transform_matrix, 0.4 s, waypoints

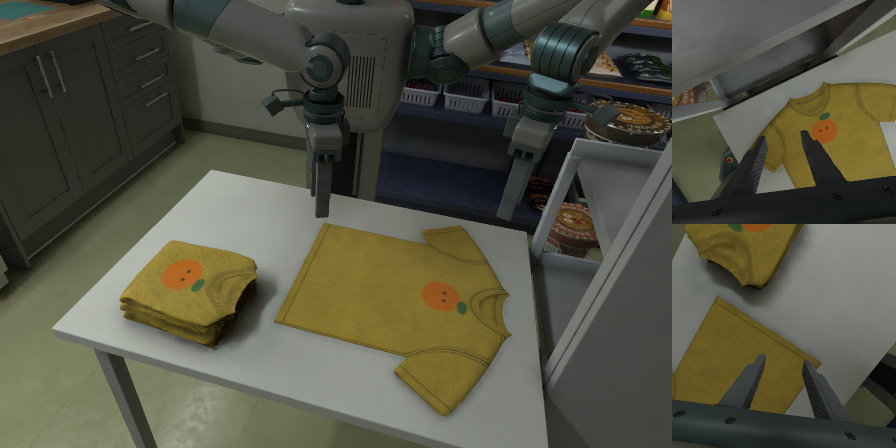R 507 0 133, 0 0 -100, -96 -27 0, 59. L 521 339 179, -1 0 -100, 90 -43 -1, 54. Base. Camera 1204 85 612, -79 -6 -60, -11 99 5
right matrix: 0.269 -0.963 0.002 0.507 -0.963 -0.269 -0.001 0.000 0.002 -0.002 -1.000 0.133; gripper: 0.059
left matrix: 0.433 0.901 -0.007 0.521 0.901 -0.434 0.000 0.339 -0.003 -0.007 -1.000 0.179; gripper: 0.054
base: 0.000 0.000 0.000

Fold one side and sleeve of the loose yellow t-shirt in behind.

right matrix: -0.168 -0.986 -0.002 0.473 -0.986 0.168 -0.001 0.008 0.001 0.002 -1.000 0.059; gripper: 0.050
left matrix: 0.163 0.987 -0.002 0.525 0.987 -0.163 -0.001 0.335 -0.001 -0.002 -1.000 0.059; gripper: 0.050
